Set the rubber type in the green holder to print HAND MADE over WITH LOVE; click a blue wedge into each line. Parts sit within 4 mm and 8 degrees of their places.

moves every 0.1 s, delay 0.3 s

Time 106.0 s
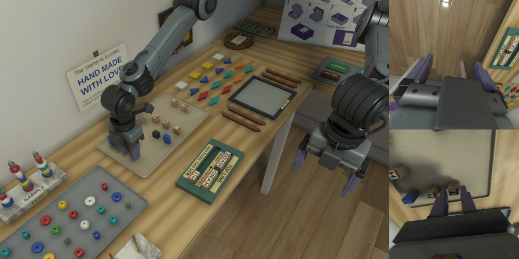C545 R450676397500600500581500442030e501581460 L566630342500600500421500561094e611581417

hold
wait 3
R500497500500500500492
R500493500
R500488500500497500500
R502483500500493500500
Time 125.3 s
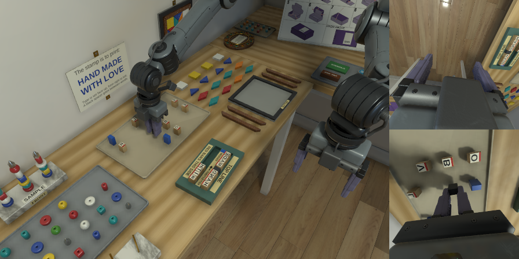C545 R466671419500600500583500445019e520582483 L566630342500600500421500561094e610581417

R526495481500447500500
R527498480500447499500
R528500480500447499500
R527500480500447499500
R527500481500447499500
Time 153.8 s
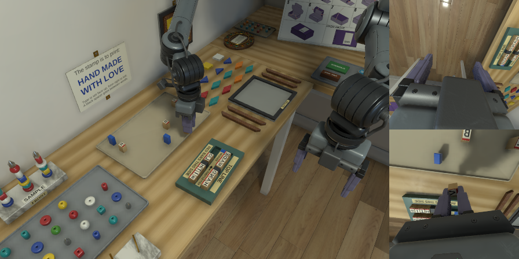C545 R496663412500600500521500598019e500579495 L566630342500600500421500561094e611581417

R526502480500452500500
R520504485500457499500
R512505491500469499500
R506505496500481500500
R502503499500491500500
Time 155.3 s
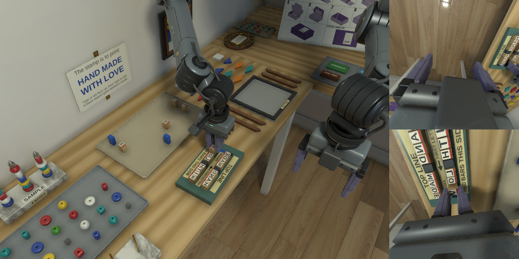C545 R514670399500600500416500554019e484577469 L566630342500600500421500561094e611581417

R500506500
R500503500
hold
hold
R500500500500500500511
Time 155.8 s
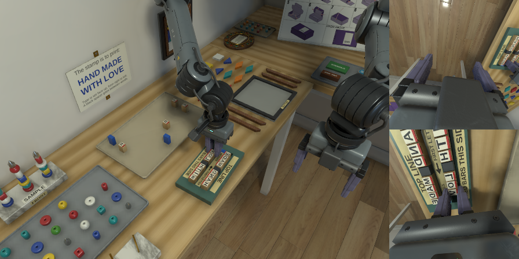C545 R514675399500600500416500554019e483577467 L566630342500600500421500561094e611581417

hold
hold
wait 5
R500497500
R500494500500501500500
R500488502500504500500
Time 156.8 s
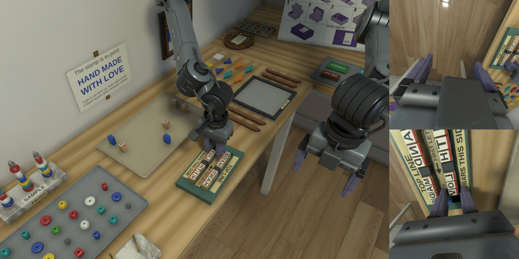C545 R514675399500600500416500554030e483577467 L566630342500600500421500561094e611581417

R498485506500510500500
R493487515500522500500
R488491524500534500500e511503539
R486495530500543500500
R486498531500549500500
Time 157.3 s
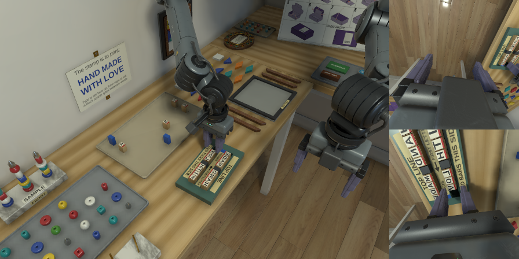C545 R513670400500600500420500560030e484577471 L566630342500600500421500561094e610581417

R485500530500552500500
R485500531500552500500
R485500531500551500500
R485500531500551500500e529492535
R486500531500551500500e533491532
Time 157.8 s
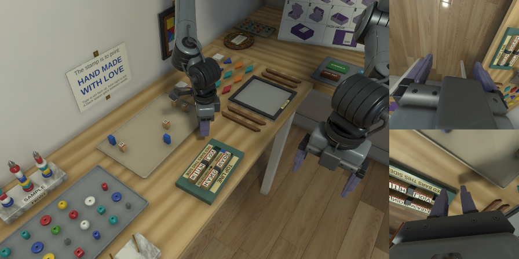C545 R505667416501600500501500600030e492577494 L566630342500600500421500561094e610581417

R486501531500551501500e535491527
R485501531501552501500e538491522
R486500531500552500500
R486500530500551500500
R486501528500550501500
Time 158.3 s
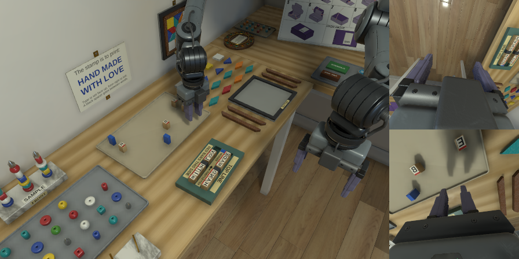C545 R498667432500600499578500563030e509573512 L566630342500600500421500561094e610581417

R488502523500547501500
R491502518500542500500
R495503512500531500500
R497503506501519500500
R498502503501509500500
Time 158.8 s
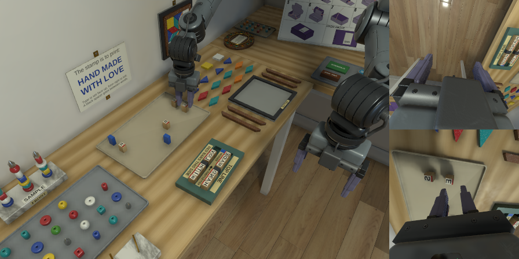C545 R490668449500600500593500464030e533569515 L566630342500600500421500561094e610581417

hold
hold
hold
R500506499
R500512500
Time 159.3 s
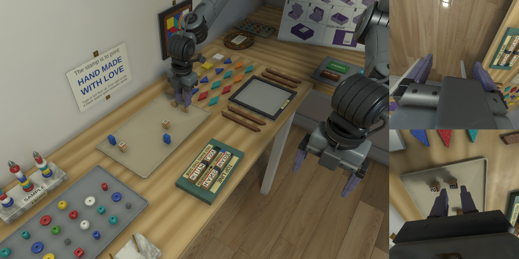C545 R489669452500600500581500441030e541569510 L566630342500600500421500561094e610581417

R500513500
R500512500
R500509500
R500506500
R500503500
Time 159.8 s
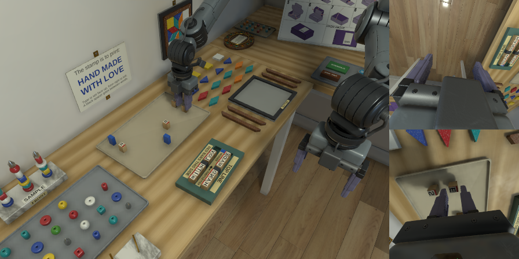C545 R489673452500600500581500441030e540570509 L566630342500600500421500561094e610581417

hold
hold
R500500500499499501482
hold
R500500500500500500500
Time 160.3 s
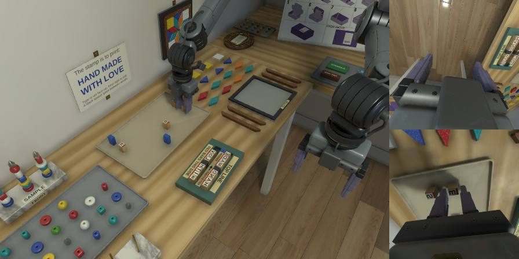C545 R489676452500600500581500441030e538571509 L566630342500600500421500561094e611581417

hold
R500500500
hold
hold
R500500500500500500492
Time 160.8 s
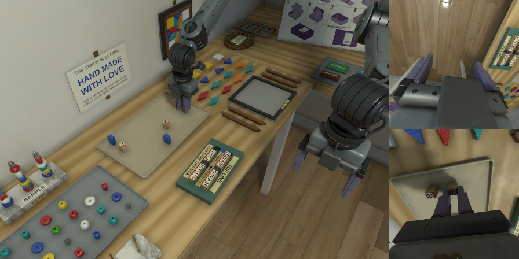C545 R489676452500600500581500442019e538571509 L566630342500600500421500561094e610581417

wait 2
R500497500
R500493500
R500487500500497500500
R501482499500493500500
R505479493500482500500
R509479484500470500500
R513484475500458500500
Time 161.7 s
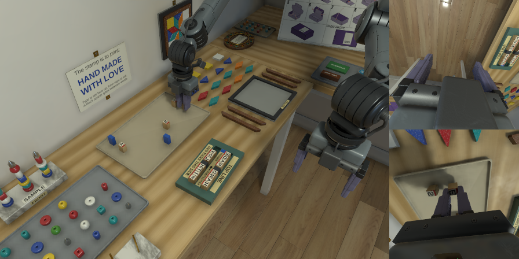C545 R489673452499600500582500443019e539570510 L566630342500600500421500561094e610581417

R516491471500451500500
R517497469500448499500
R517500469500447499500
R517500468500447500500
R517500469500448500500
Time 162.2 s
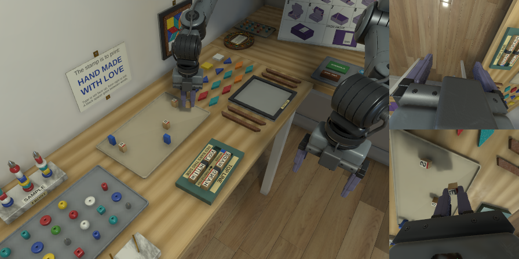C545 R495663442499600499600501503019e524569518 L566630342500600500421500561094e610581417

R518500468500448499500
R518500468500448499500e478511466
R517500469500448500500e480510464
R518500469500448500500
R517500469500447499500
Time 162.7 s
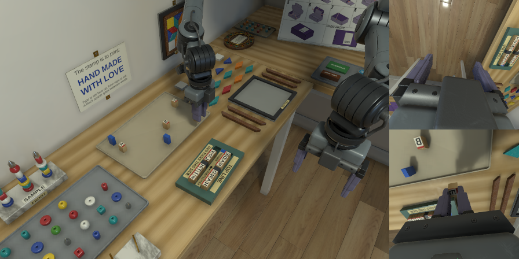C545 R504663425500600500551500586019e501575507 L566630342500600500421500561094e611581417

R516501471500448499500
R513503476500452500500
R510504482500457500500
R506505489500468500500
R503505495500480499500
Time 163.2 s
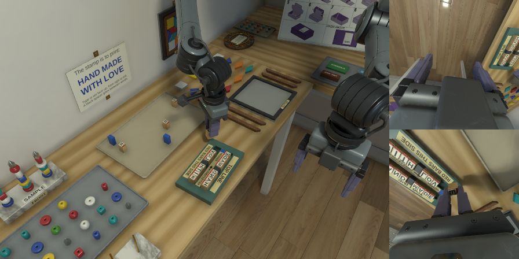C545 R513663408500600500454500589019e490579485 L566630342500600500421500561094e611581417

R502503498500491499500
hold
hold
R500500500
R500501500
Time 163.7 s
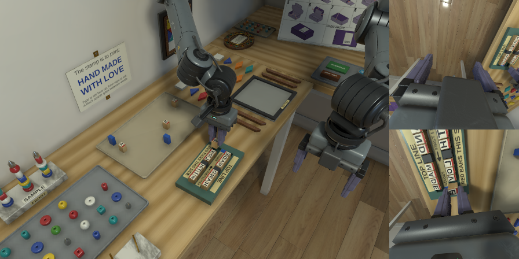C545 R516666402500600500416500554019e483577473 L566630342500600500421500561094e610581417

R500506501
R500511501
R500512500
R500511500
R500511500
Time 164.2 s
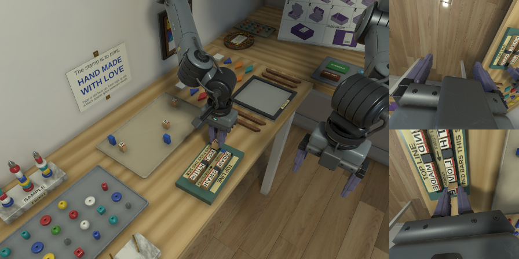C545 R516668402501600500416501554019e483577473 L566630342500600500421500561094e610581417

R499510500
R499507499
R500505499
R501503500
R500501500
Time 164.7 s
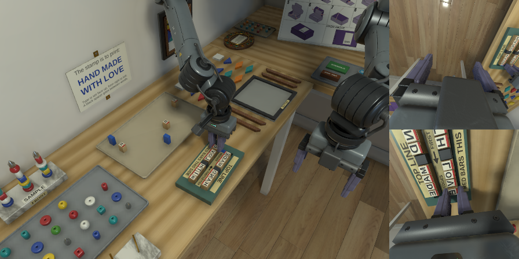C545 R516674402501600500416501555019e482577471 L566630342500600500421500561094e610581417

hold
R500500500
R500500500500500500511
hold
hold
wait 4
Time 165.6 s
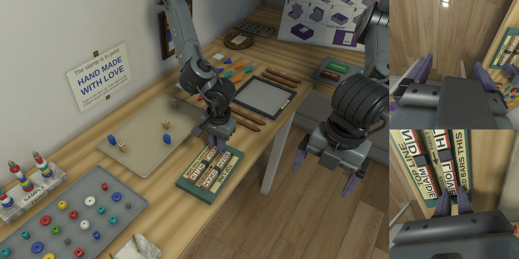C545 R516675402501600500416501554019e482577470 L566630342500600500421500561094e610581417

hold
R500498500
R501496500
R501492500501502500500
R499489501501506500500e506502508
R494487501500517500500e509503516
R487487503500528501500e512504521
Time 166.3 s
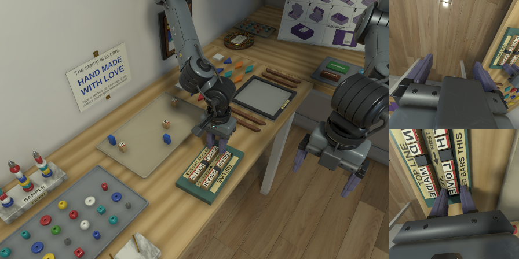C545 R516674402501600500416501554030e482577470 L566630342500600500421500561094e610581417

R480490504500540501500
R476494505500550500500
R474498506500553500500
R473500506500553500500
R472500506500554500500
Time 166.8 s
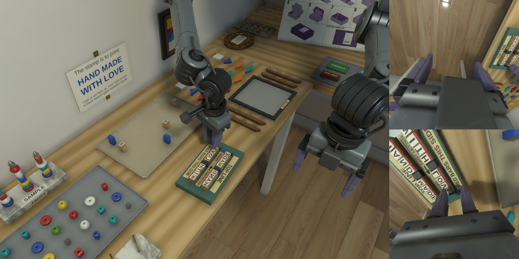C545 R511667403500600500446500584030e488579479 L566630342500600500421500561094e610581417

R472500506500554501500
R473500506500553501500
R473499505500553501500
R473500506500553500500
R473500505500553500500e526502497
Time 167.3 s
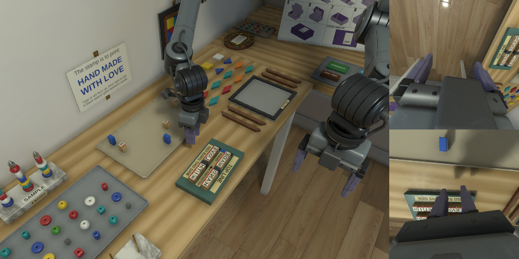C545 R496667407501600500544500590030e501580489 L566630342500600500421500561094e610581417

R475501505500553501500e524501493
R479501504500553501500e519501491
R483501503500550501500
R486502502500545501500
R492502501500533500500
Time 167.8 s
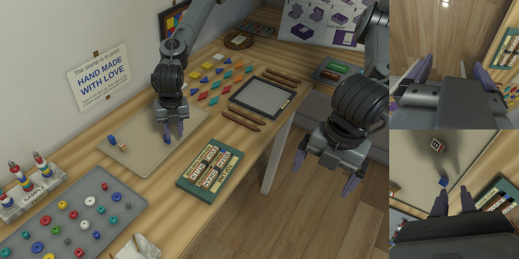C545 R481667410501600500600500509030e515581488 L566630342500600500421500561094e610581417

R496502501500519500500
R498502500500509501500
hold
hold
hold
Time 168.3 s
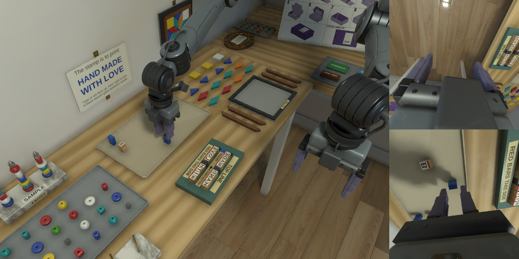C545 R475668412500600500581500441030e522582483 L566630342500600500421500561094e611581417

R500505500500499500500
R500511500
R500513500500499499500
R500512500
R500509499500499500500
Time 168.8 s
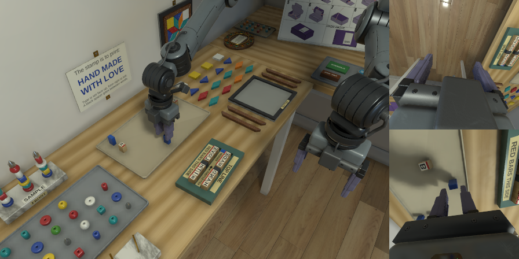C545 R475669412499600500579500439030e521582483 L566630342500600500421500561094e610581417

R500505500
R500502500
hold
hold
R500500500500500500479
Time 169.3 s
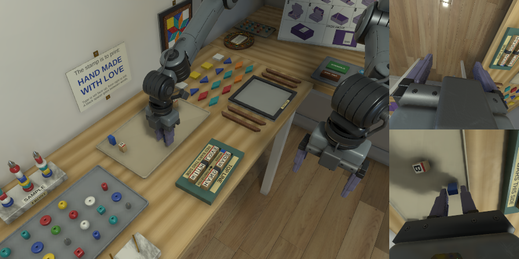C545 R475675411500600500580500440030e520582480 L566630342500600500421500561094e611581417

hold
hold
hold
hold
hold
hold
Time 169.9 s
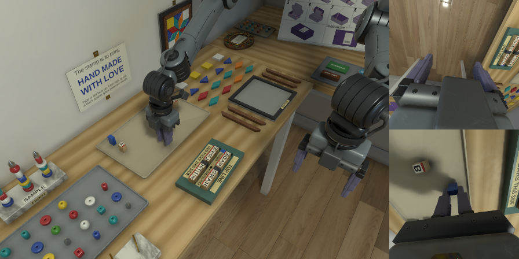C545 R475675411500600500580500440019e520582480 L566630342500600500421500561094e610581417

hold
R500497500
R500494500
R500488500500498500500
R502483500500494500500
R508479499500482500500
R515479497500470500500
R524484495501459500500
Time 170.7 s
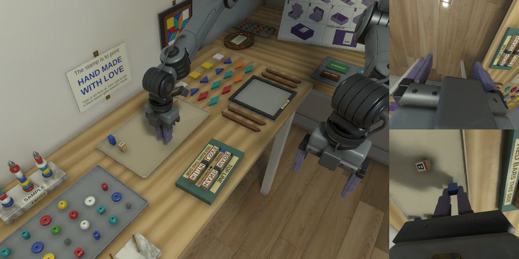C545 R475672411500600500581500441019e521582482 L566630342500600500421500561094e610581417

R530491493500451500500
R533496493500447500500
R534499493500447499500
R533500493500447499500
R533500492500447499500
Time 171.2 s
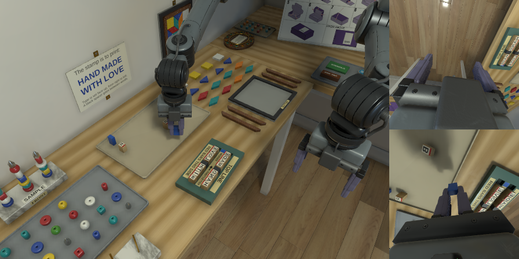C545 R487663409499600500600501510019e517581490 L566630342500600500421500561094e610581417

R534500493500447500500
R534500492500447500500
R533500493500447499500
R533500492500447499500
R533501493500447499500
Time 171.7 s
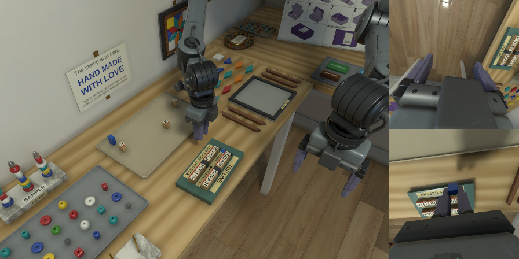C545 R504662405499600500552501585019e504581490 L566630342500600500421500561094e610581417

R530502493500448500500
R525503494500451500500e488499473
R519504496501456499500e490498476
R513505498501468499500e491497480
R506504498500480500500e492497487
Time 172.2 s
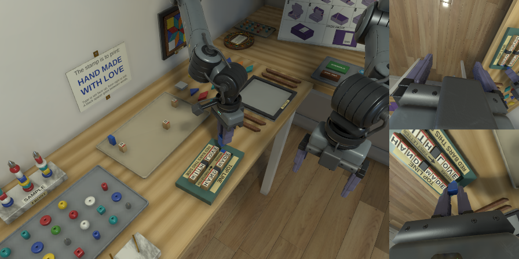C545 R523663401499600499447500585019e493580478 L566630342500600500421500561094e611581417

R502503499500491500500
hold
hold
hold
R501505500
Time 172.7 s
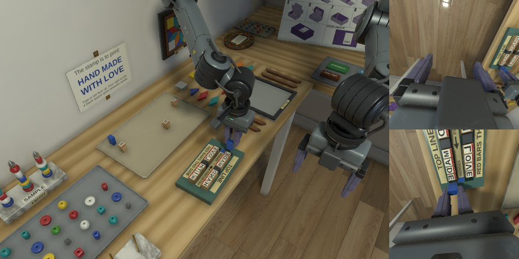C545 R527665400500600500416500554019e489579469 L566630342500600500421500561094e611581417

R501511500
R500512499
R499512500
R499511500
R499509500
R500507499
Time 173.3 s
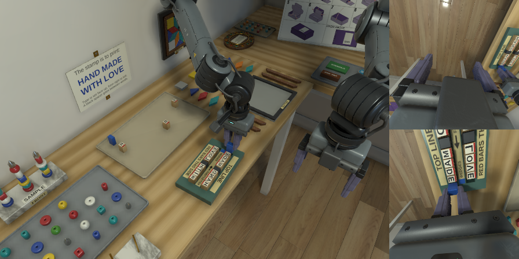C545 R527669400500600500416500555019e488579467 L566630342500600500421500561094e610581417

R501505500
hold
hold
hold
R500503500
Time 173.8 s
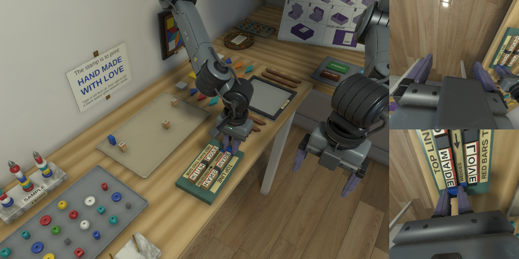C545 R527673400500600500416500555019e487578465 L566630342500600500421500561094e611581417

R500506500
R500508500
R500510500
R500512500
R500512500
hold
R500512500
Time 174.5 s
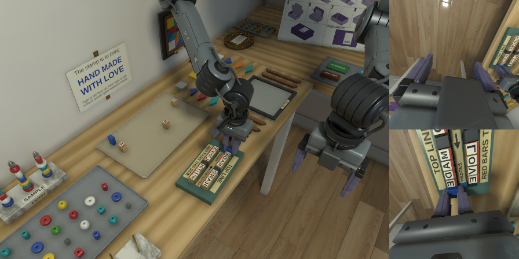C545 R527674400500600500416499554019e487578465 L566630342500600500421500561094e611581417

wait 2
R500508500
R500504500
R500500500
R500498499
R500497499
hold
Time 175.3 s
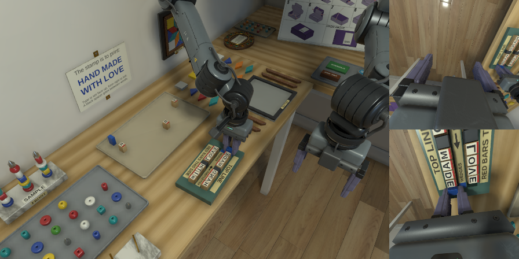C545 R527674400500600500416500555019e487578465 L566630342500600500421500561094e611581417

hold
R501498499
R501499499500500500511
hold
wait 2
R500500500
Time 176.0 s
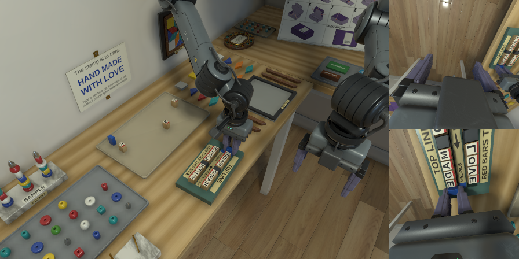C545 R527674400500600500416500554019e487578465 L566630342500600500421500561094e610581417

R499501502
hold
hold
hold
R500494500
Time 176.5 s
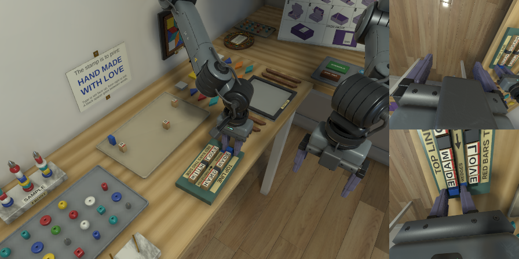C545 R527674400500600500416500554030e487578465 L566630342500600500421500561094e610581417

R498488500500502500500
R486485501500510500500
R472485503500519500500
R459490505500531500500
R452496505500541500500e505501529
R450500505500546500500e510502527
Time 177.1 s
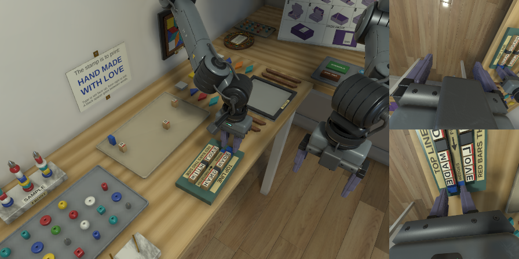C545 R526670400500600500418500557030e487579468 L566630342500600500421500561094e610581417

R450500505500549500500
R449500505500550501500
R449500504500550501500
R449500505500549500500
R450500505500549500500
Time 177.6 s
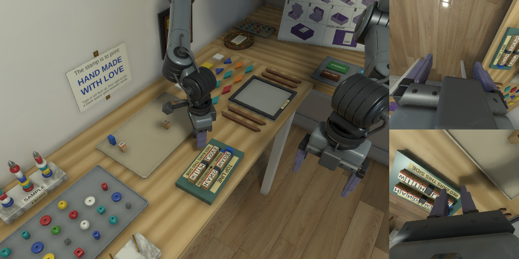C545 R500666403501600500484500599030e491579482 L566630342500600500421500561094e610581417

R449500505500549501500
R449500504500549501500
R449500504500549501500
R450499504500550501500
R449499504500550501500
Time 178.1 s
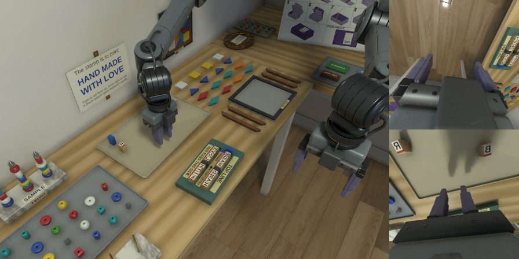C545 R472667406501600500571500570030e499581483 L566630342500600500421500561094e610581417

R450500504500548501500
R452500503500545501500
R458501503500540500500
R470502502500529500500
R483504501500517501500
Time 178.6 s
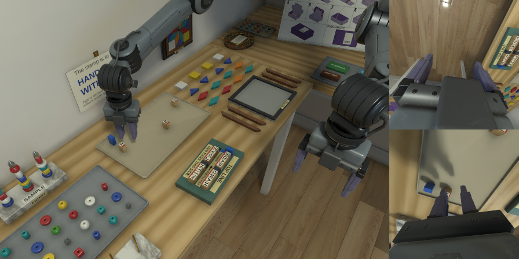C545 R447667409500600500600500492030e500582473 L566630342500600500421500561094e611581417

R493503500500507501500
hold
hold
R500500500
R500501500
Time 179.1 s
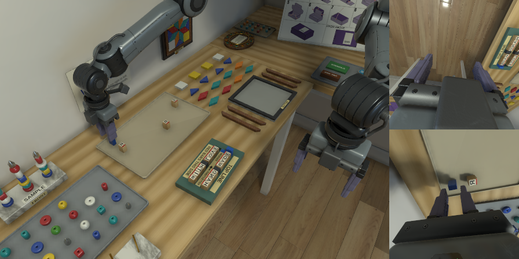C545 R430668411500600500580500440030e494580465 L566630342500600500421500561094e611581417

R499506500501501500500
R499511500
R500513500
R500512501
R500509500
